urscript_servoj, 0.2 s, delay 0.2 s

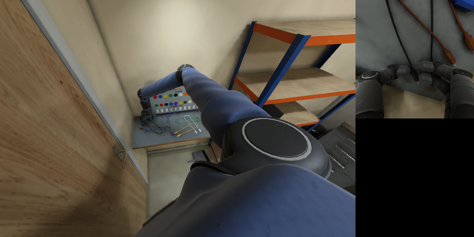R joints 79 36 -117 63 -50 1 44, 920 -425 6, 13 -2 -99, 22 98 1, 19, tips 0 -21 159, 15 20 159, -15 21 160. Torso joints 917. Base. Head -44 46. Camera 115 -64 913, 49 -48 -73, -70 -72 0
servoj([1.3806, 0.6310, -2.0375, 1.0954, -0.8782, 0.0247, 0.7646])
rq_move(223)
set_thumb([0.000, -0.021, 0.159])
set_index([0.015, 0.020, 0.159])
set_middle([-0.015, 0.021, 0.160])
set_torso([0.917])
set_base([0.000, 0.000, 0.0000])
set_head([-0.7722, 0.8085])

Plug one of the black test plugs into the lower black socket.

servoj([1.3782, 0.6264, -2.0401, 1.0910, -0.8789, 0.0217, 0.7646])
rq_move(241)
set_thumb([0.000, -0.016, 0.159])
set_index([0.015, 0.014, 0.160])
set_middle([-0.015, 0.014, 0.160])
set_base([0.000, 0.000, 0.0002])
